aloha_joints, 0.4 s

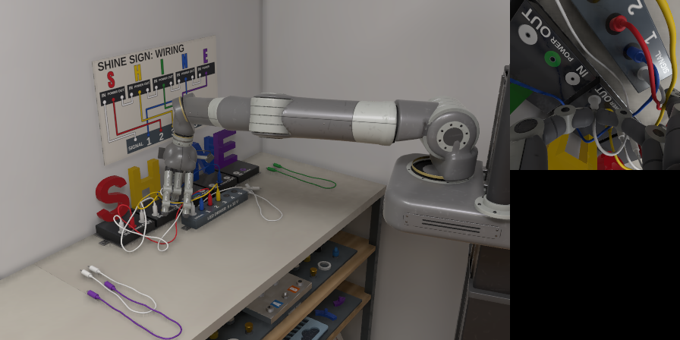R joints -17 87 -72 57 64 87 172, 815 -104 60, 18 10 -98, -51 86 0, 1, tips 0 -14 157, 30 105 172, 0 11 159, -30 104 172. Torso joints 875. Base. Camera 57 1248 804, 31 -86 -40, -94 -34 -1
[-0.295, 1.513, -1.260, 1.000, 1.111, 1.514, 3.010, 0.01, 0.000, -0.014, 0.157, 0.030, 0.105, 0.172, 0.000, 0.011, 0.159, -0.030, 0.104, 0.172, 0.875, 0.000, 0.000, 0.000]

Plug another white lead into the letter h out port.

[-0.294, 1.511, -1.258, 1.000, 1.106, 1.516, 3.008, 0.18, 0.000, -0.025, 0.158, 0.030, 0.125, 0.157, 0.000, 0.024, 0.160, -0.030, 0.125, 0.157, 0.875, 0.000, 0.000, 0.000]
